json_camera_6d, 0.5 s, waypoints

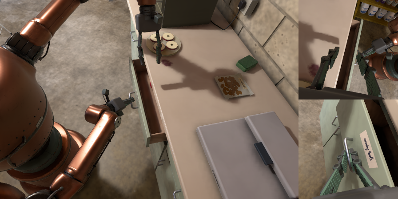R -103 8 965, 42 -21 89, 73 -50 -46, 9. L 5 -175 786, 6 88 47, -97 16 -17, 59. Camera 1586, 6 -54 -84
{"right": {"position": [-0.103, 0.008, 0.965], "rotation": [-0.539, -0.841, 0.055, 0.733, -0.500, -0.461], "gripper": 0.009}, "left": {"position": [0.005, -0.175, 0.786], "rotation": [0.218, 0.447, -0.867, -0.974, 0.155, -0.165], "gripper": 0.059}}

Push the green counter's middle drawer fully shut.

{"right": {"position": [-0.031, -0.004, 0.978], "rotation": [-0.537, -0.841, 0.062, 0.729, -0.500, -0.469], "gripper": 0.000}, "left": {"position": [0.005, -0.176, 0.787], "rotation": [0.222, 0.441, -0.870, -0.973, 0.159, -0.168], "gripper": 0.059}}
